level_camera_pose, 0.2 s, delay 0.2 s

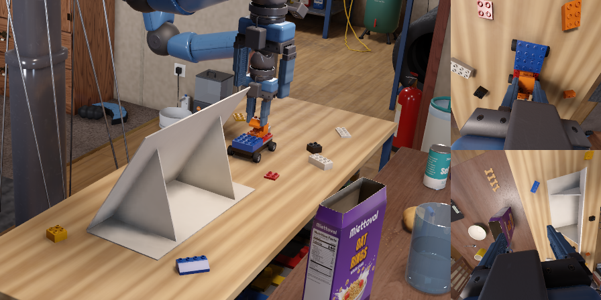R 99 431 1323, 1 100 0, -82 1 57, 86. L 141 730 1929, 0 100 0, -88 -1 48, 31. Base. Camera 1687, 3 39 92, 100 -7 0
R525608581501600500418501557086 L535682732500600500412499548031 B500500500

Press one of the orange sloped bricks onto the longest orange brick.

L536686733500600500412500548000
